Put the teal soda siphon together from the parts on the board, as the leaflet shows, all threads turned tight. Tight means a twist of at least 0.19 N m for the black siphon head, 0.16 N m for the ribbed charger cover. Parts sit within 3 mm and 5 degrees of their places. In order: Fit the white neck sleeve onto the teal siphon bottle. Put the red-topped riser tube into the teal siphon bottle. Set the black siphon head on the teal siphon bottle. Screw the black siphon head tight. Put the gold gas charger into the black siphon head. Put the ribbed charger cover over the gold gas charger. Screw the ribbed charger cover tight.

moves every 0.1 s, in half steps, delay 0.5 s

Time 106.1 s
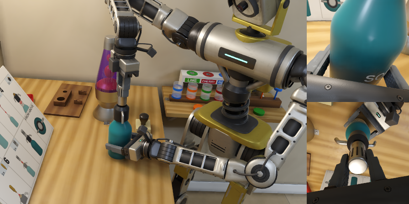C531 R490619455500600500549500413030e475552525 L485669458416523549550500586081e596641403

R500500500500616500500e503494500
R500500500500616500500
R500500500500616500500
R500500500499616502500
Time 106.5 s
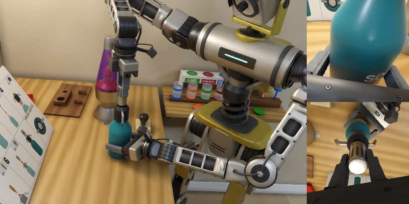C531 R490619455500600500536500407030e475551525 L485669458416523549550500586081e596641402

R500500500499616502500e504490498
R500500500500616500500
R500500500500616500500
R500500500499616502500e507486498
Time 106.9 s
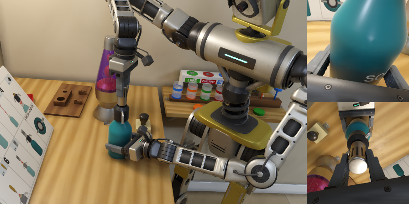C531 R490619455500600500455500411030e476549524 L485669458416523549550500586081e596641403

R500500500502616501500
R498500499502616501500
R500500500502616501500e508480494
R500500500499616502500
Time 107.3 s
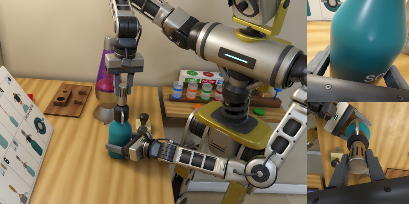C531 R490619455501600500403501476030e477546524 L485669458416523549550500586081e596641402

R500500500500616503500
R500500500502618501500
R500500500500618500500e514476493
R499500502500616500500
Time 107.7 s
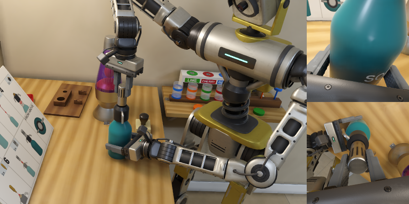C531 R490619455501600500418500558030e479542523 L485669458416523549550500586081e596641402

R499500502500616500500
R500500500502616501500
R500500500502608501500e518468484
R500498500500568500500
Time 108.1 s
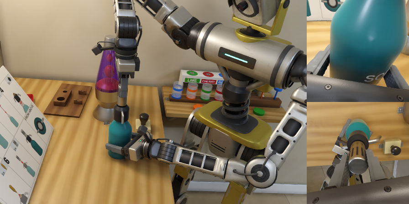C531 R490619455500600500491500600030e481537522 L485669458416523549550500586081e596641402

R499498502500526500500
hold
hold
hold
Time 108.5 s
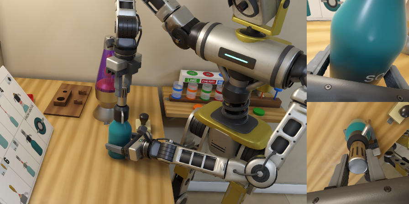C531 R490619455500600500569500572030e485531519 L485669458416523549550500586081e596641403

hold
R500498500
hold
hold
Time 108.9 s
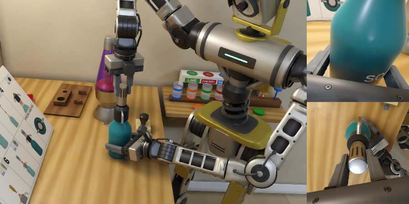C531 R490619455500600500588500548030e486529519 L485669458416523549550500586081e596641403

R500496500500500500513
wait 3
R500502500500474500500
R500502500500430500500
R500500500500400500500
R502500501501390498500
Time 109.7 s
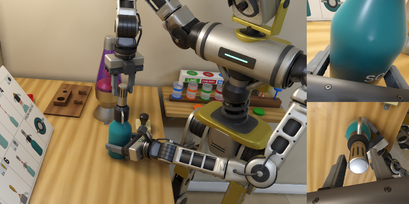C531 R490619455500600500588500548043e486529519 L485669458416523549550500586081e596641402

R500500500500386500500
R501500498500386500500
R500500500500388500500e484528507
R500500500500388500500
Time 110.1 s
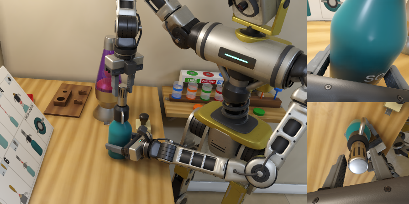C531 R490619455500600500574500567043e485531520 L485669458416523549550500586081e596641402

R500500500500388500500
R500500500500388500500
R500500500500388500500e491524505
R500500500500388500500
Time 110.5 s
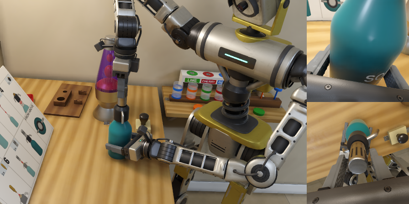C531 R490619455500600500501500600043e481537522 L485669458416523549550500586081e596641402

R500500500500386500500
R500500500500386500500
R502500501501388498500e492518501
R500500500500388500500
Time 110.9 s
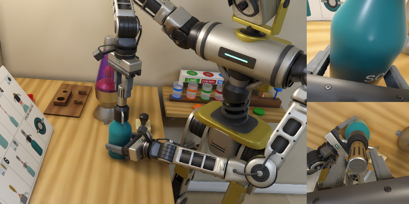C531 R490619455500600500427500568043e479542523 L485669458416523549550500586081e595640402

R500500500500388500500
R501500498500388500500
R501500498501388498500
R500500500501386498500e494516501
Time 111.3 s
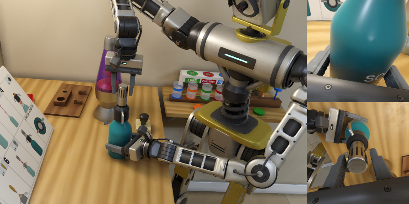C531 R490619455500600500400500491043e477546524 L485669458416523549550500586081e596641402

R500500500500386500500
R500500500500388500500
R500500500500412500500
R500500500500456500500
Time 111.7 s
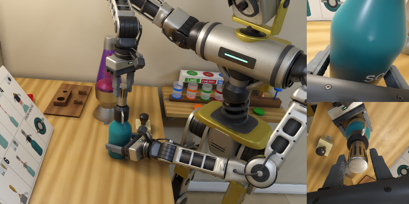C531 R490619455500600500439500420043e476548524 L485669458416523549550500586081e596641402

R500500500500488500477
hold
hold
hold
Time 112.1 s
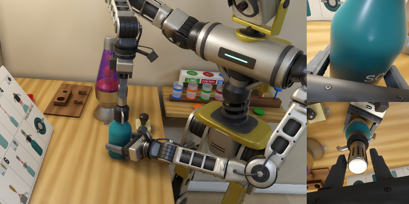C531 R490619455500600500519500402043e475551524 L485669458416523549550500586081e596641402

R500500500500526500500
R500500500500572500500e500498500
R500500500500604500500
R500500500500614500500
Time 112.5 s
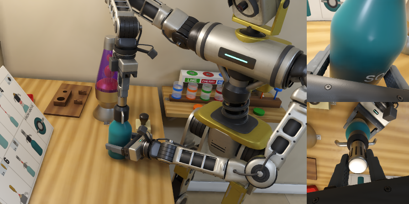C531 R490619455500600500538500407030e475551525 L485669458416523549550500586081e596641402

R500500500500614500500
R500500500500614500500e503492500
R500500500499616502500
R500500500499616502500
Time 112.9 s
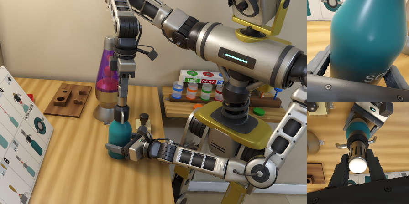C531 R490619455500600500514500401030e475551524 L485669458416523549550500586081e596641402

R500500500499614502500
R500500500499614502500e505488497
R500500500499614502500
R498500499499614502500
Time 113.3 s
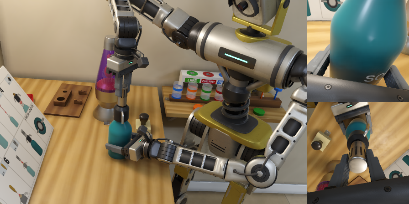C531 R490619455500600501436500423030e476549524 L485669458416523549550500586081e596641402

R498500499500616503500
R498500499500616503500e508484494
R500500500500614503500
R499500502500614503500
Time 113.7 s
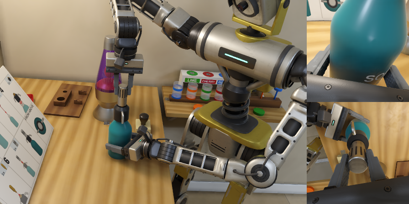C531 R490619456500600500400500498030e477546524 L485669458416523549550500586081e595641402

R499500502502616501500
R500500500502616501500
R500500500502614501500e513472487
R499500502502614501500
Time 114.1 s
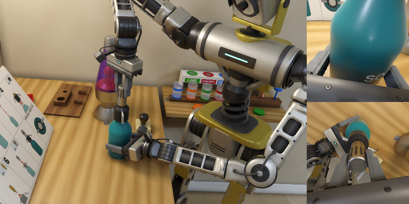C531 R490619455500600500433500574030e479542523 L485669458416523549550500586081e596641402

R499500502502614501500
R500500500502616501500
R500500500502590501500e516474487
R499500502502544501500
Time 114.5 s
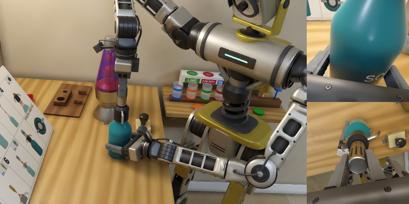C531 R490619455500600500511500599030e482537522 L485669458416523549550500586081e596641403

hold
hold
R500500500500500500513
hold
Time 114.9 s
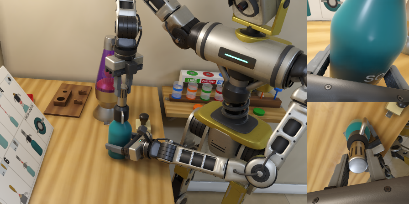C531 R490619455500600500582500558030e485530519 L485669458416523549550500586081e596641403

hold
R500500500502500501500
R500500500502492501500
R500502500500454500500
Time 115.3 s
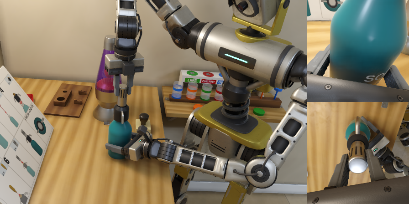C531 R490619455500600500591500541030e486529518 L485669458416523549550500586081e596641403

R500504500500412500500
R500502500500392500500
R500500500500388500500
R500500500500388500500
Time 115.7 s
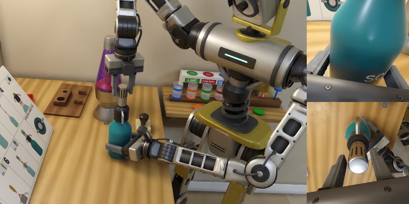C531 R490619455500600500591500540043e486529518 L485669458416523549550500586081e596641403

R500500500501386498500e483532512
R500500500501386498500
R500500500500388500500
R500500500500388500500
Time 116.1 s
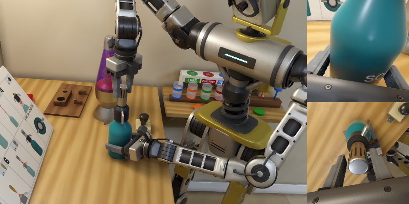C531 R490620455500600500558500582043e483533520 L485669458416523549550500586081e596641402

R500500500500388500500
R500500500500388500500
R502500501500388500500e491522505
R500500500500386500500
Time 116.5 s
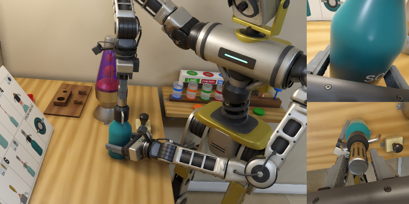C531 R490620455500600500488500599043e480540522 L485669458416523549550500586081e596641403

R500500500500386500500
R500500500500388500500
R501500498501388498500
R500500500501388498500e493516499
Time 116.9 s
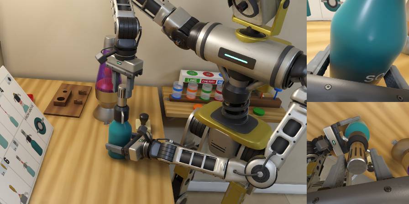C531 R490620455500600500413500550043e478543523 L485669458416523549550500586081e596641403

R500500500500388500500
R500500500500388500500
R500500500500386500500
R500500500500386500500e496514502
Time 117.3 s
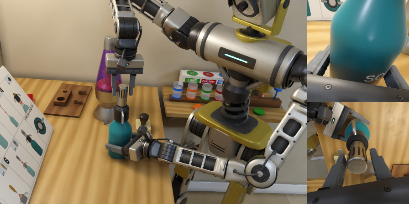C531 R490620456500600500405500469043e477547524 L485669458416523549550500586081e596641403

R500500500500394500500
R500500500500434500500
R500500500502476501476
hold
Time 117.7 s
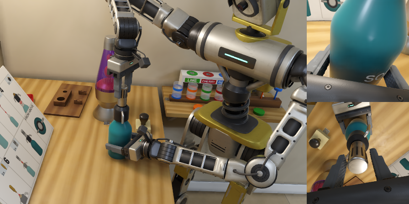C531 R490620456500600500459500409043e476550524 L485669458416523549550500586081e596641402

hold
hold
R500500500500508500500
R500500500500550500500
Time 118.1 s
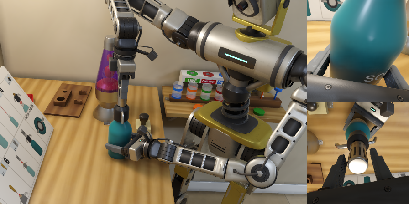C531 R490620455500600500528500404043e475552525 L485669458416523549550500586081e596641402

R500500500500594500500e501496498
R500500500500614500500
R500500500499618502500
R500500500499618502500
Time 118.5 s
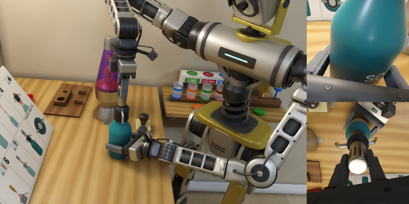C531 R490620455499600500530500404030e475551524 L485669458416523549550500586081e596641402

R500500500499618502500e503492500
R500500500499618502500
R500500500499620502500
R498500499499620502500
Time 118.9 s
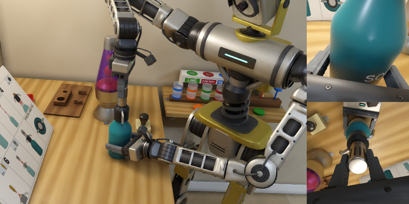C531 R490620456500600501473501404030e475550524 L485669458416523549550500586081e596641402

R498500499499618502500
R498500499500618503500e505486497
R500500500500618503500
R500500500500618503500
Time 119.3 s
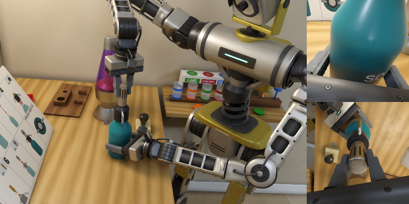C531 R490620456500600501409500458030e476548524 L485669458416523549550500586081e595641402

R500500500500620503500
R498500499500620503500e509478492
R497500500500610503500
R499500502502570501500
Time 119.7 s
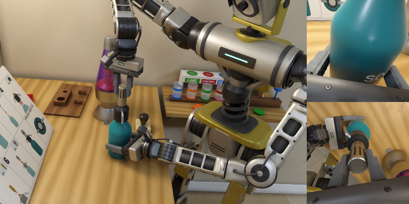C531 R490620456501600500406500534030e478544523 L485669458416523549550500586081e596641402

R499500502500526500500
hold
R500500500
R500500500502504501500
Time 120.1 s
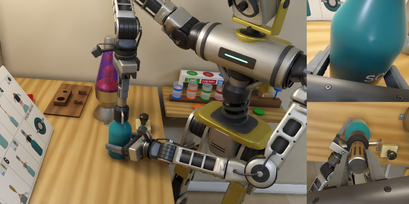C531 R490620455500600500476500597030e480540522 L485669458416523549550500586081e596641402

R500500500502524501500
R500500500500544500500
R499500502500554500500
R499500502500556500500
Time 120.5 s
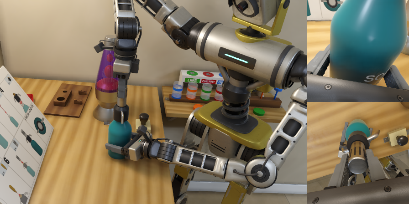C531 R490620456500600500507500600030e481539522 L485669458416523549550500586081e596641403

R500500500502556501500
R500500500502558501500
R500500500500558500500e507488495
R500500500500554500500
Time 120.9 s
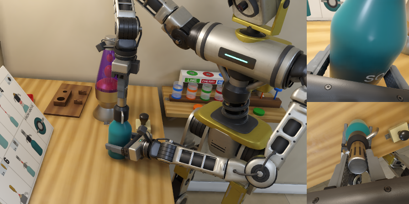C531 R490620455500600500524500597030e481537521 L485669458416523549550500586081e596641403

R500500500500534500500
R500500500500514500500
hold
hold
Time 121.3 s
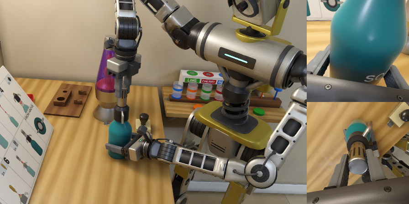C531 R490620455500600501561500579030e483533520 L485669458416523549551500586081e595641402

R498500499499504502530 L497500497500496503529
hold
R500500500 L498502499500498500500
hold
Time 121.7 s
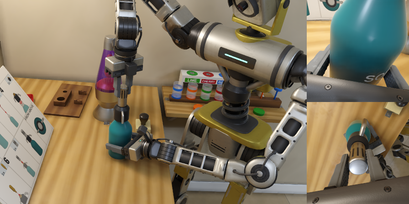C531 R490620456500600501578499563030e484532519 L486669459417523550551500586081e595640401

R502486501
R502458501
R502432501500496500500 L512498492
R505418504499488502500 L535492479
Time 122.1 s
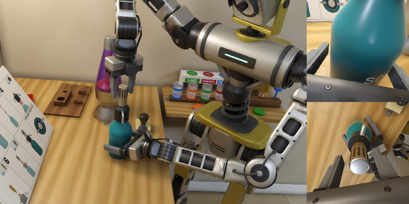C531 R490620455499600500579500561060e484532519 L485669459416522549551500586110e595640401

R512416510497472503500e517504542 L555486467
R523420516495452506500e514516550 L569480460
R523434519495446506500e510520544 L570470459
R520452516498454506500 L567460462
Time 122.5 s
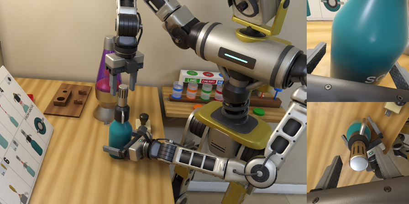C531 R490616456499600500579500561060e486531521 L485669458416523549550500586110e595640402

R512472510499472504500 L557456469
R505490504500488503500 L543462476
L525474485
L509488495
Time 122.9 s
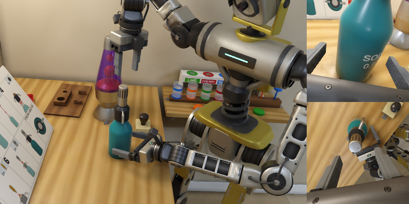C531 R493598458497600497565504576060e490531530 L496667452416523549550500586110e609644400

hold
hold
hold
hold
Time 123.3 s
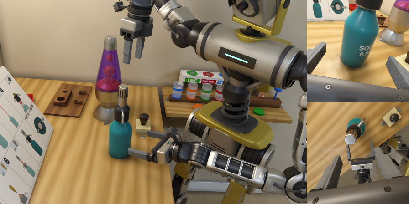C531 R496591460494600495545507589060e491534535 L508658445416523549550500586110e623645397

hold
hold
hold
hold
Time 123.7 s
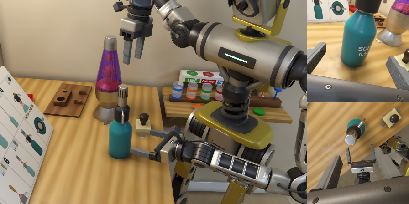C531 R496591460494600495545507589060e491533534 L510657444416523549550500586110e625645396

hold
hold
hold
hold
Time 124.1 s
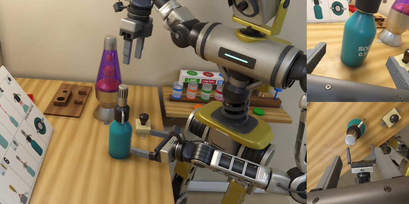C531 R496591460494600495545507589060e491533534 L510657444416523549550500586110e625645396

hold
hold
hold
hold
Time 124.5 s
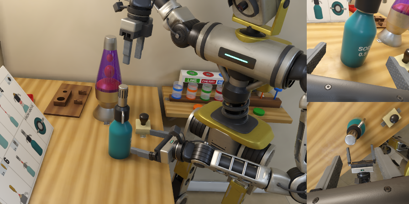C531 R496591460494600495545507589060e491533534 L509657444416523549550500586110e625645396

hold
hold
hold
hold
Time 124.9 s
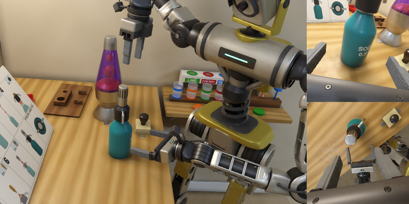C531 R496591460494600495545507589060e491533534 L509657444416523549550500586110e625645396

done
